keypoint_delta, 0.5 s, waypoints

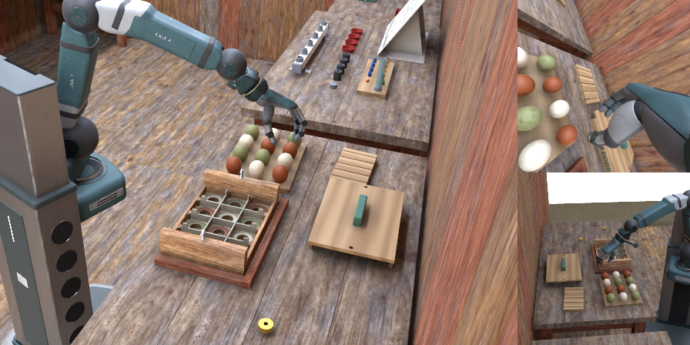R 107 714 1294, 18 96 -23, 96 -12 25, 43, tips 15 18 125, 21 76 126, 4 76 125. Base. Camera 858, 3 54 84, 100 -6 0

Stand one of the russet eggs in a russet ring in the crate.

R493590496501498489509496495t500500500m500501500 B500500500
